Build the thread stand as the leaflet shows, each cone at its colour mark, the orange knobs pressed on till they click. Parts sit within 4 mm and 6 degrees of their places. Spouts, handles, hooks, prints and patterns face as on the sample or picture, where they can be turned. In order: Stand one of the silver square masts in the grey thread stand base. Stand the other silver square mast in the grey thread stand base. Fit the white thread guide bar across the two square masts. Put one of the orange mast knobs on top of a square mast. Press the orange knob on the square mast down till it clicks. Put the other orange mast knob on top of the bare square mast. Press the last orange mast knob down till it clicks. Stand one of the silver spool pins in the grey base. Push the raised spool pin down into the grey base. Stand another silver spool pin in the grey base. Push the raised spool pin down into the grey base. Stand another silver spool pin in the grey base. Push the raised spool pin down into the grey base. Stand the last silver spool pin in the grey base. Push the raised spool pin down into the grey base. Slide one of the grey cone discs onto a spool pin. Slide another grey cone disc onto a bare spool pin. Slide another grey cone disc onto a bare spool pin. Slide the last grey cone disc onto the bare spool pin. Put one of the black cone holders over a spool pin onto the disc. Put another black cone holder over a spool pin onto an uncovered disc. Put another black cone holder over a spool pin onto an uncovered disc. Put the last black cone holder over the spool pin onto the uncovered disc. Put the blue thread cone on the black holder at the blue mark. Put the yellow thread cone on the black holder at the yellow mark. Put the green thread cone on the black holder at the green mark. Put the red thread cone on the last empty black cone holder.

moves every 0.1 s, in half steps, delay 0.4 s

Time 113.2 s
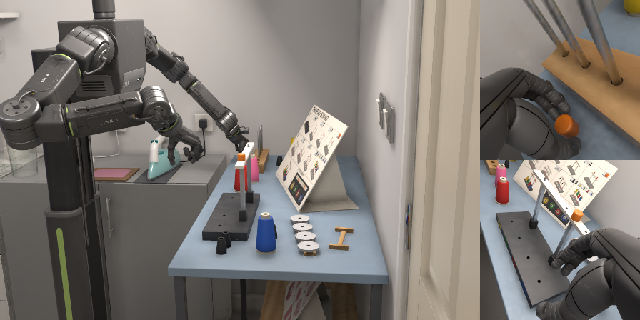C514 R460585592482594529585500553040t512513605i520565606m505566605r492534555l482533550e377551551 L501641806513599494461500408025t513481604i520443605m505443605r492466555l482467550e433544788

Lt500501500i500505500m500501500
Lt500498499i500501499m500502499
Lt501492498i499502499m500503498r500500499l500500499
L498492499502498501500t501489498m500504498r500500497l500500498
L498482499t501492499m500503499
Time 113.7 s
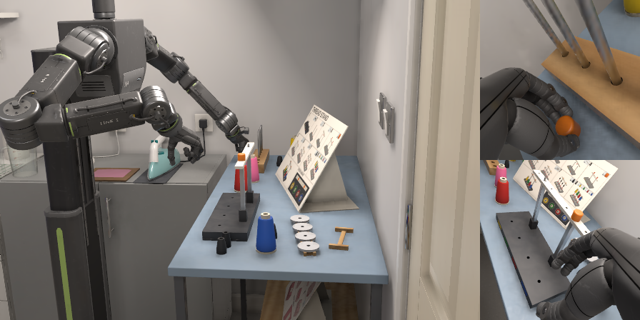C514 R460585592482594529585500553040t512513605i520565606m505566605r492534555l482533550e377551551 L501641806513599494461500408017t512479605i520449606m505448606r492466555l482467550e433544788

L497460495502502501500t500494499i499503499l500500498
L494436490500506500500r500500498l501500498
L490418468500512500500r500500498
L484412439500520500500m500504498r500500498l500500498
L479418409500528500500t500493498i500504499m500505498r500500498
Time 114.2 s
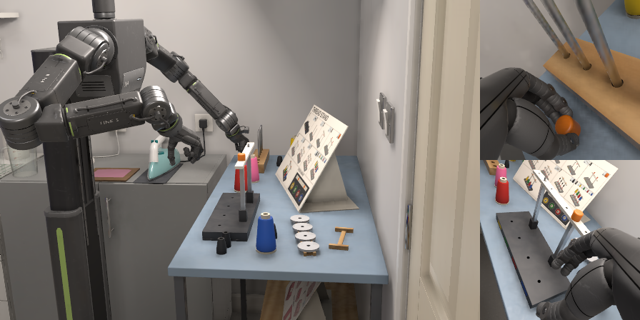C514 R460585592482594529585500553040t512513605i520565606m505566605r492534555l482533550e377551551 L501639806513599495461500408016t513477604i520448605m505448605r492466553l482467548e433542789

L478430386500534500500t500492498r500500498l500500498
L480442370500540500500r500499498l500499498
L483450365500546500500
L488456364498548501500r500499498
L495460368498550501500
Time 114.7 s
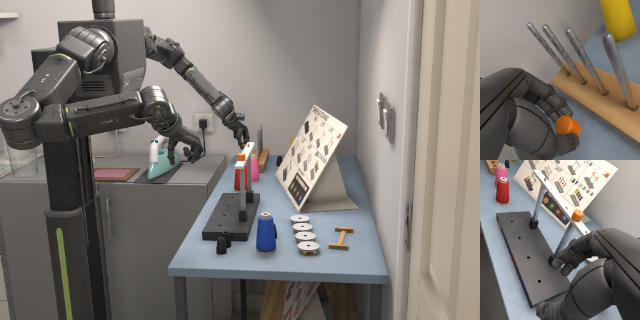C514 R460585592482594529585500553040t512513605i520565606m505566605r492534555l482533550e377551551 L499623793512599494448501414016t513477604i520449605m506449605r492466550l482467545e429528794

L502462372498550499500
L507464375498552499500
L512464381498552499500
L513462385498550499500
L516462388498550499500
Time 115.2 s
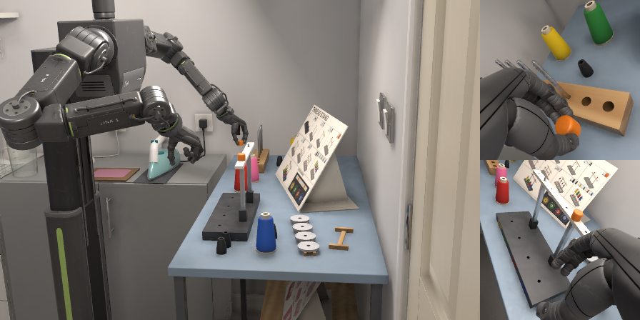C514 R460585592482594529585500553040t512513605i520565606m505566605r492534555l482533550e377551551 L497614766509599491423501436016t512477604i520449605m506449605r492465547l482466544e428526795

L518462391500550500500
L519462393500550500500
L521460394500550500500e536530481
L521460394498550499500
L522458392498552499500
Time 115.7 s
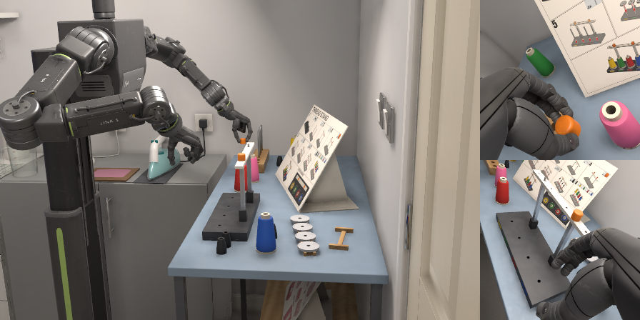C514 R460585592482594529585500553040t512513605i520565606m505566605r492534555l482533550e377551551 L500606740504599488405500470015t512477604i520449605m506449605r492465547l482466544e432531793

L522458390498552499500
L523456388500550500500
L521454386500550500500
L520452381500550500500
L520450375498550499500
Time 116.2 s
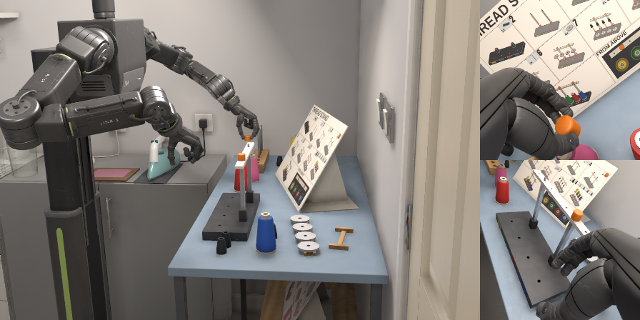C514 R460585592482594529585500553040t512513605i520565606m505566605r492534555l482533550e377551551 L505598720500599487400500502015t512477604i520449605m506449605r492465547l482466544e440538788

L518450368498548501500
L514452365498546499500t501491498r499499499l500499499e587520416
L509456361500542500500
L499466367500536500500
L489480381500530500500
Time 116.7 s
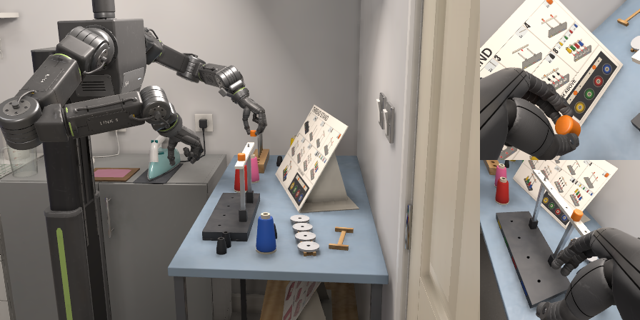C514 R460585592482594529585500553040t512513605i520565606m505566605r492534555l482533550e377551551 L509589695495599488407500536015t512477604i520449605m506449605r492465547l482466544e454546776

L483492404498522499500
L481500433498514499500
L484502460498508499500
L488502482
hold
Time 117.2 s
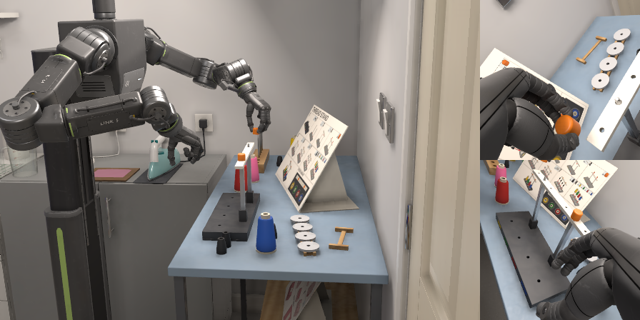C514 R460585592482594529585500553040t512513605i520565606m505566605r492534555l482533550e377551551 L510583669491599490419499558015t513477604i520449605m506449605r491464546l481465543e469549758

hold
L498500501
hold
hold
hold
hold
